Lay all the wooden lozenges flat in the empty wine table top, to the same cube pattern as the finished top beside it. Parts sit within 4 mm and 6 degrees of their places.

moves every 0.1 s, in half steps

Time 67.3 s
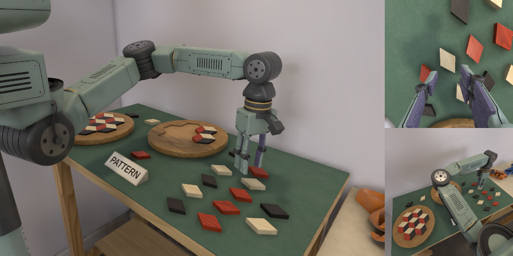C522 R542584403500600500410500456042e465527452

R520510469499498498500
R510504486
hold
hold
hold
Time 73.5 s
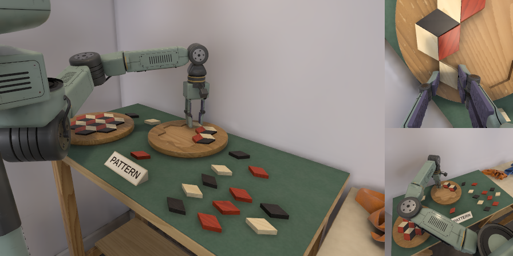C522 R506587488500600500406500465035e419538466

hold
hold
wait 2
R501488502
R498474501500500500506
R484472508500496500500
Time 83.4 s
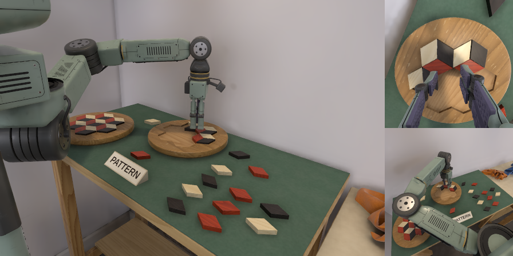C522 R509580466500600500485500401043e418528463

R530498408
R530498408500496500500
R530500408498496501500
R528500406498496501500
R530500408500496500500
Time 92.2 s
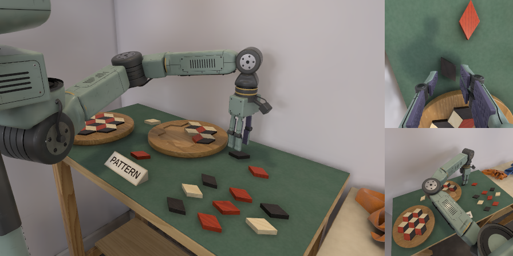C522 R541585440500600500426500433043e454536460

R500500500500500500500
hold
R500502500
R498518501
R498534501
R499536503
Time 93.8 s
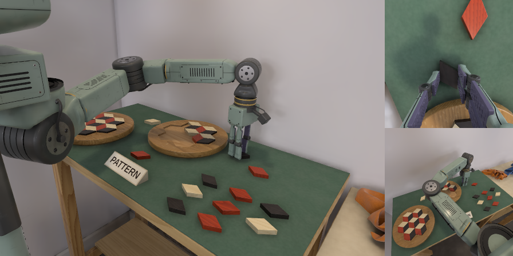C522 R541592440500600500426500433033e454539460

hold
hold
R500480500
R497462502500498500500
R484454508500488500500
R469456518500478500500
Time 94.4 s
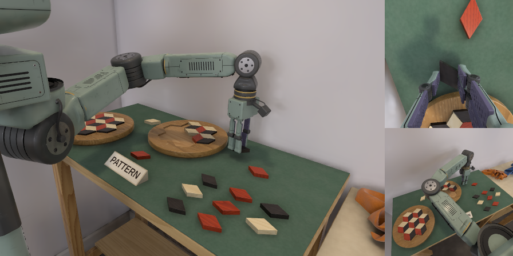C522 R540586441500600500429500430033e452536460

R449466527500472500500
R429476538500466500500
R416490544498464501500
R413496546498466501500
R413498546500466500500
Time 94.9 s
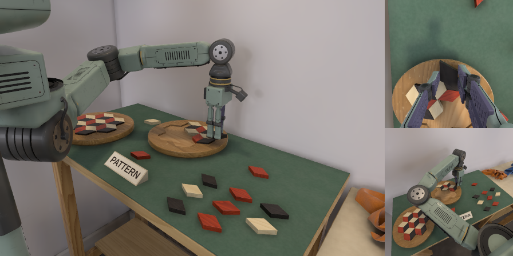C522 R521580451501600500452500412033e432532464

R413500546501466502500
R421502544499466503500
R432504536498470501500e434510499
R450506526500476500500e450510497
R468508517501484502500
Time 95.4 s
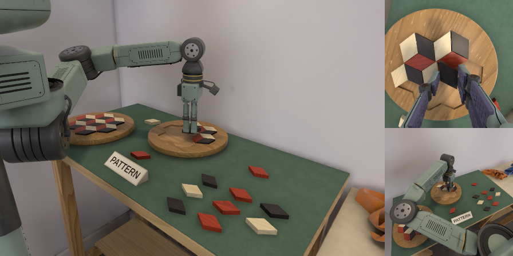C522 R502581461501600500479500402033e412533464

R485506510501492502500
hold
hold
hold
R502510499
R503518501
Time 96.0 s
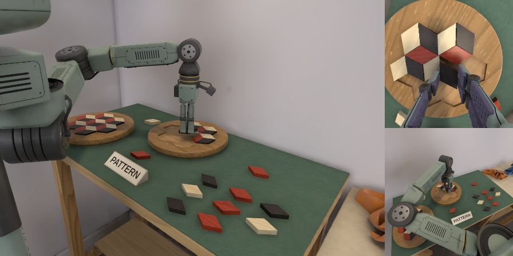C522 R500582462500600500483500401033e411534464

R503520501
R503512501
R504508502
R508506504
R507506503
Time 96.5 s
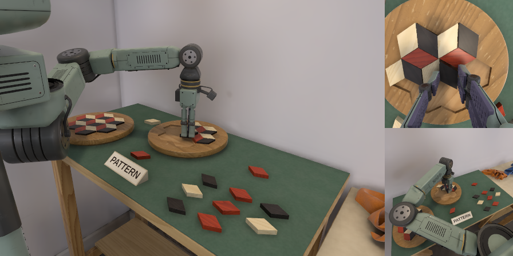C522 R501586463500600500483500402033e412535464

R503504501500498500500
hold
R500502500500500500510
R501502502500500500503
hold
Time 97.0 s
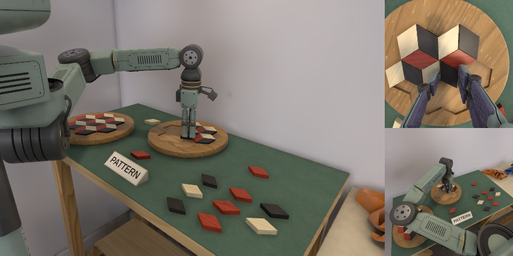C522 R502586463500600500483500401037e412535464

hold
R500502500
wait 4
R500488500
R502476499500500500506
R511472488500502500500
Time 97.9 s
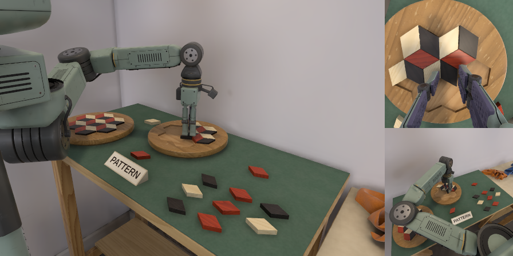C522 R502583463500600500483500401037e412534464

R525478473500504500500
R544488458500504500500
R559494444500504500500
R567498435500506500500
R570498432
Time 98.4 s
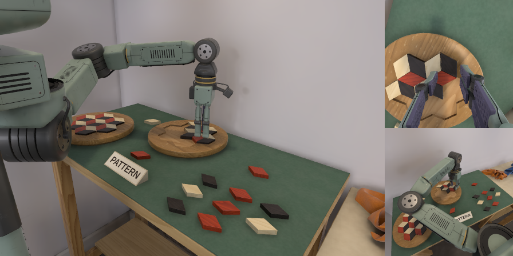C522 R514580451500600500479500402042e426531464

R571500430500504500500
R571500430500506500500
R573500429
R571500430499504498500
R573504429499506498500
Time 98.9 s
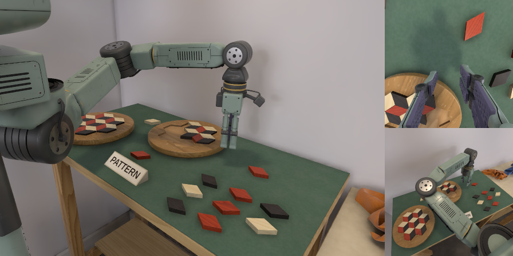C522 R534580432500600500475500403042e448529459

R571508433
R564514438502504499500
R555520446502506499500
R539518462499504498500
R527512475499502498500
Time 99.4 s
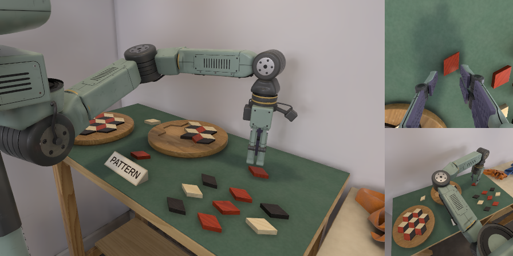C522 R549584416499600500471500404042e467530452

R512506489
hold
R500500500
hold
R500502500
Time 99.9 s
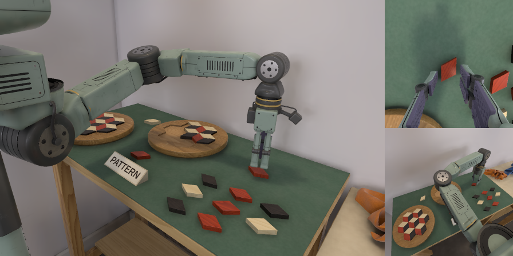C522 R551585415500600500471500404042e468530451

R500518500
R498536501
R498536501
R501526502
R500512500
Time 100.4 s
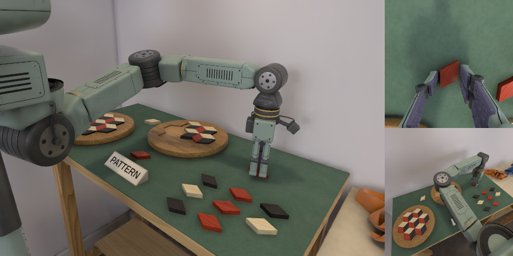C522 R551592415500600500471500404042e468533452

R500504500
hold
R500500500500500500483
hold
hold
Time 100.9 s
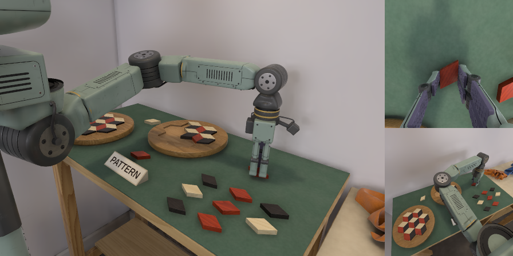C522 R551592415500600500471500404034e468534452

hold
hold
hold
hold
hold
R500482500
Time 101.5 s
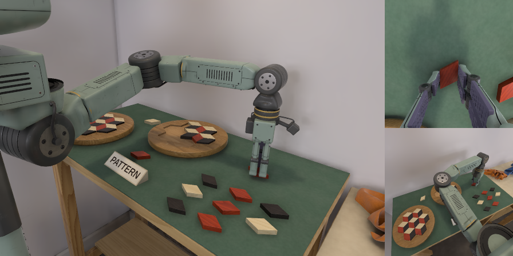C522 R551592415500600500471500404033e468534452

R498462501500502500500
R487452513500512500500
R471456529500522500500
R450468548498530501500
R431478563500534500500
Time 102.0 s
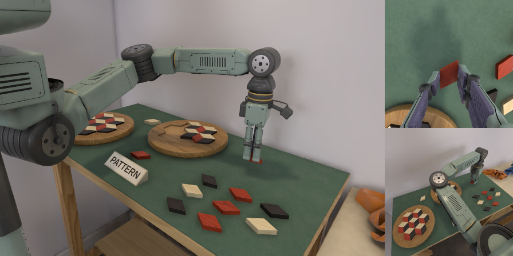C522 R545582421500600500457500410033e461529455

R420488575500534500500e413512539
R417496577501534502500
R417500577499534503500
R415500579499536503500
R417500577499534503500
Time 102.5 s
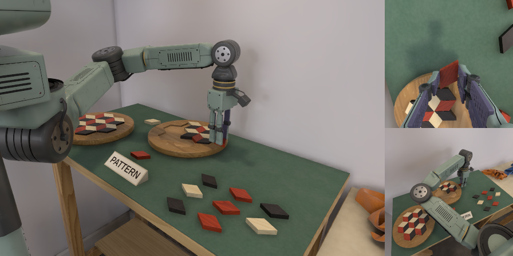C522 R523580441501600499431500428033e436533464

R418500579501534502500
R417502580501534502500e405494501
R417502577501534502500e407488495
R424502570500534500500e422502495
R438504558500530500500
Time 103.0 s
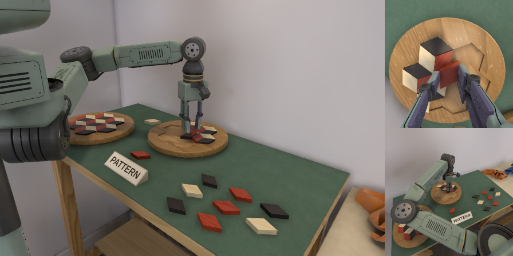C522 R501580462501600500412500453033e412535464

R454506546501524502500
R470508530501518502500
R486506514
hold
hold
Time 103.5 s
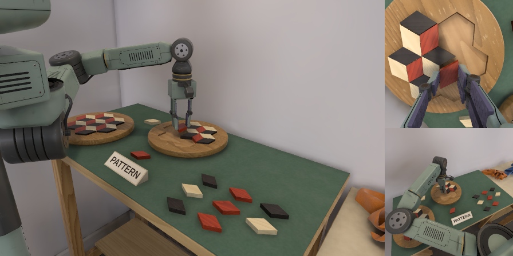C522 R494582469500600500406500465033e405537464

hold
hold
R502508499
R502516499
R502516499
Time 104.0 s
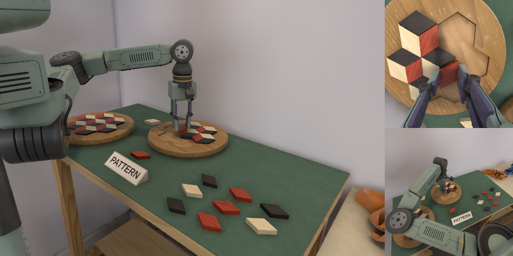C522 R494583469500600500406500465033e405538464

R500512500
R502510499
R506508498
R506506498
hold
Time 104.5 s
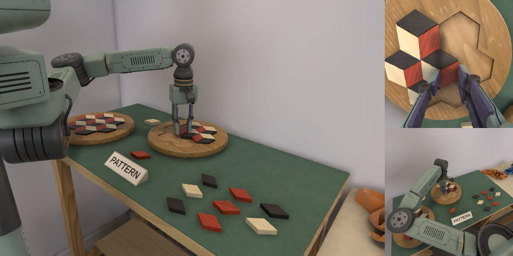C522 R495586468500600500406500465033e406539464

hold
R500502500500500500510
R500500500500500500503
hold
hold
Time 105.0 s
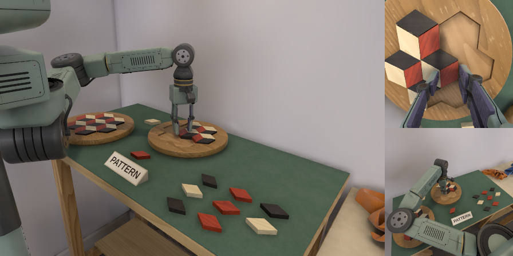C522 R495586468500600500406500465037e406539464

hold
hold
hold
R500488500
R501474497500500500506
R506472484
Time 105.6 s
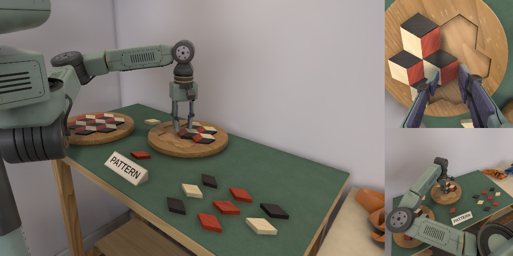C522 R495582468500600500406500465040e406538464

R514480467500498500500
R524488443
R534494422500496500500
R541498410
R542500404498496501500
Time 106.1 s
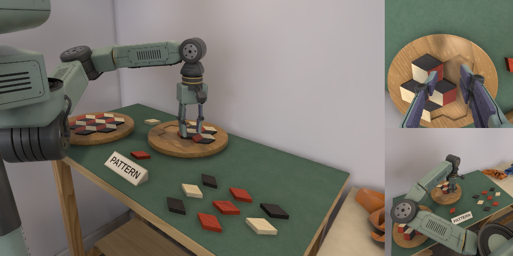C522 R504580449500600501407500463043e414533464

R540500406
R540500406500496500500
R540500406
R540500406499498498500
R540500406497496499500
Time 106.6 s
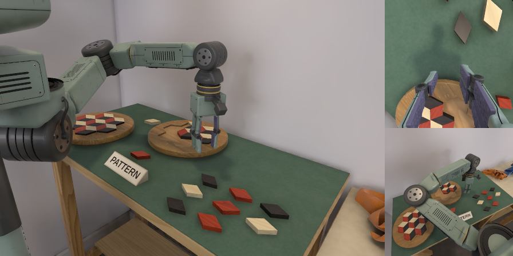C522 R514580423500600501408500460043e432528463

R540500406
R542500404499498498500
R542500404499496498500
R540500406
R540500406500496500500
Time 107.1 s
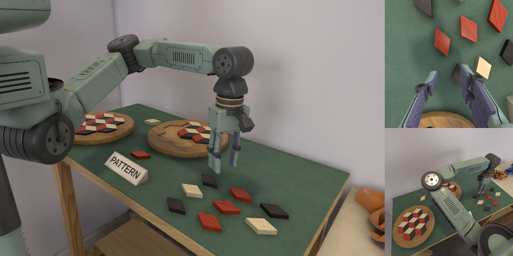C522 R525580397500600500410500457043e454524456

R540498406
R541500403499498498500e586510456
R541504407499496498500e587532458
R541508407
R537514415499498498500
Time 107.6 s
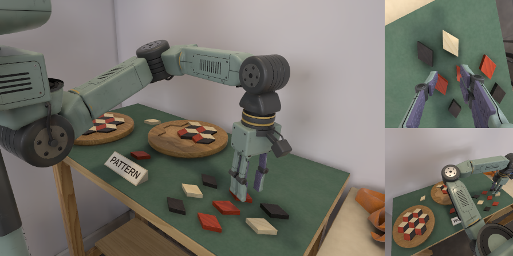C522 R536581372499600500411500454042e477526443

R531520424499496498500
R523518448
R517512467
R508504483
hold
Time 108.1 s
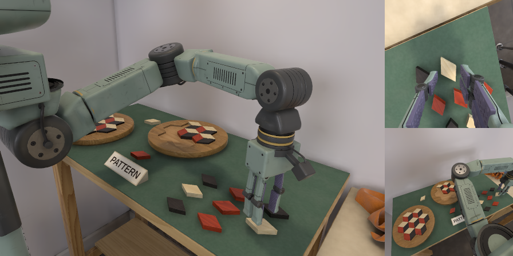C522 R541585361500600500412500452043e487526434

R500500500
hold
R498504501
R500520500
R501536502
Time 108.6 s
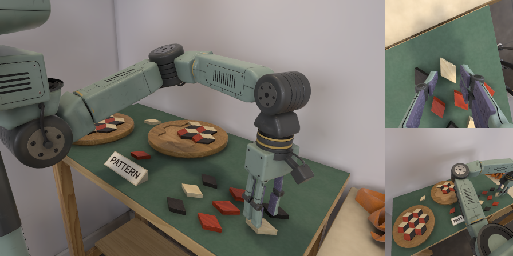C522 R541587361500600500412500453042e487527434

R501536502
R501526502
R500512500
hold
R500502500
R500500500500500500483
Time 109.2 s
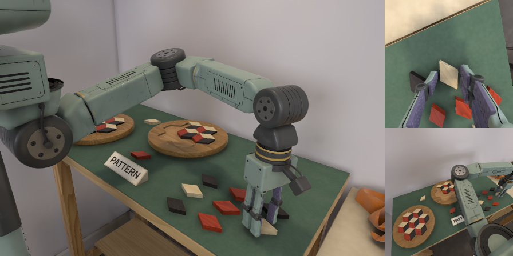C522 R541592361500600500412500453043e488530435

R500500500
hold
hold
hold
hold
hold
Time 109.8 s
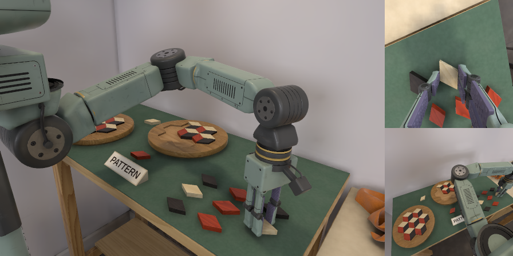C522 R541592361500600500412500453034e488530435

hold
hold
hold
hold
hold
R500480500
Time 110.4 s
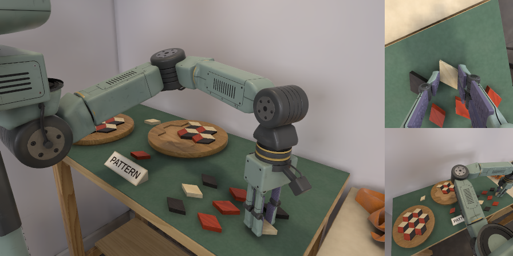C522 R541592361500600500412500453033e488530435

R498462504
R492454517
R483456536500502500500
R472466562500504500500
R462478583498504501500
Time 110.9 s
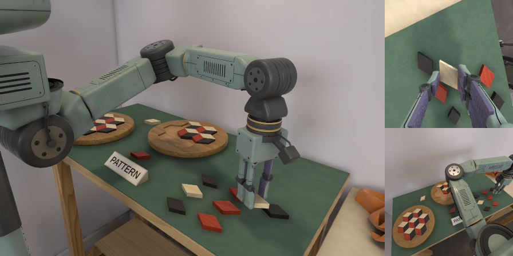C522 R536581371501600499411500454033e480525440

R458488596499504503500
R455494602501504502500
R454500601501504502500
R454502603501504502500
R454500601501504502500
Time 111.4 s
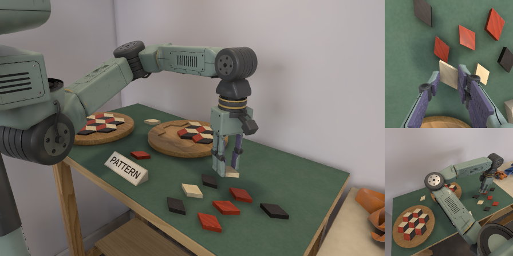C522 R524580399500600499409500458033e458528456

R454500603501504502500
R455500602500504500500
R454502603500504500500
R454500601501504502500
R456500599501504502500
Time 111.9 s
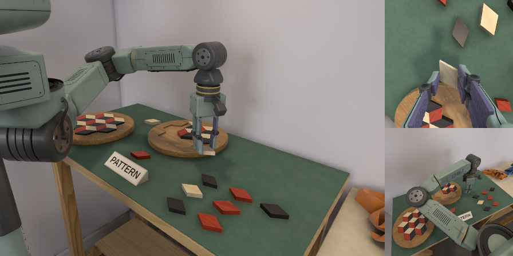C522 R512580426500600499408500461033e433533464

R455500602501504502500e420504506
R455502602503504501500e420490499
R459502590503504501500e435492496
R464504579500504500500e447504497
R476506557e466510499
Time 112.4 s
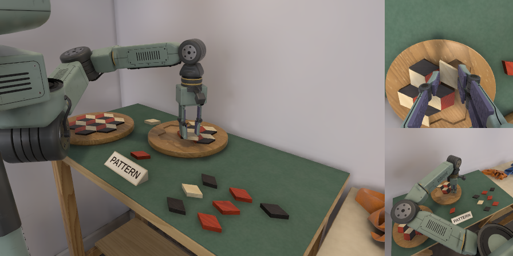C522 R501581451500600499406500465033e414534464

R484508537500502500500
R492506517503502501500
hold
hold
hold
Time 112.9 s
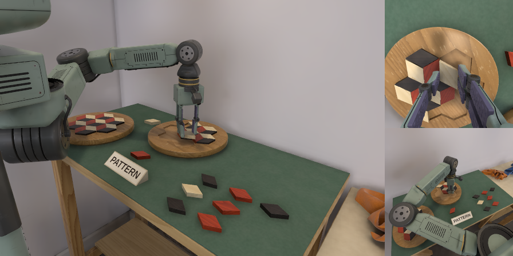C522 R500582454500600500406500466033e411535464

hold
R502508499
R502516499
R502518499
R500512500
R501506502
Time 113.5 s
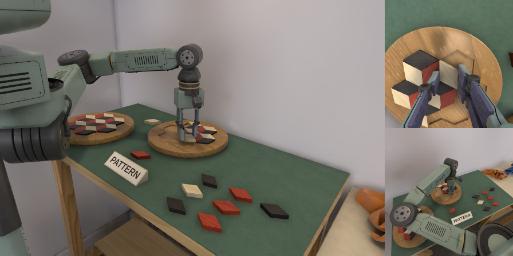C522 R500585454500600500406500466033e411537465

R501504504
R501504504
R499504503
R501502502
R502502499
hold
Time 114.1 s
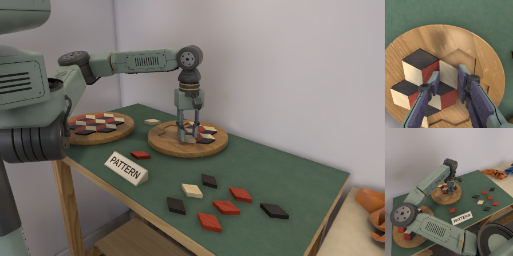C522 R500586455500600500406500465033e411537465

R502502499500500500510
R500502500498500501503
hold
hold
hold
hold
